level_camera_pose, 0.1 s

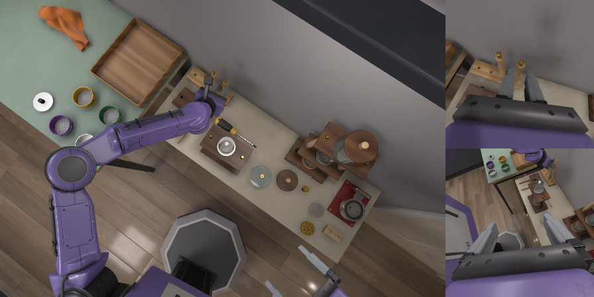R 144 579 -185, -52 67 53, 72 2 69, 94. L -7 845 328, 34 66 67, 89 0 -45, 24. Base. Camera 1794, 0 99 14, 100 0 0
R536645204448567553572502569094 L498711332534566567589500455024 B500500500

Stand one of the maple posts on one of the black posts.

L499712334534566567589500455036
